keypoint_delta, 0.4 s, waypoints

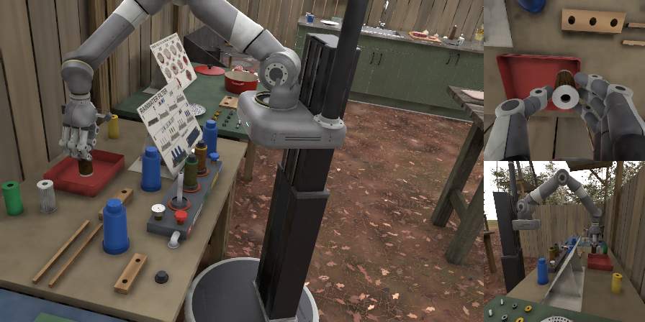R -454 655 1152, -1 100 0, -19 0 -98, 42, tips 0 -32 176, 30 26 177, 0 33 179, -30 25 178. Base. Camera 813, 6 48 87, 99 -12 0

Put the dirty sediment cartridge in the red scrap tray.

R508554499498500485504500514t500504499i500500500m500491498r500500500 B500500500
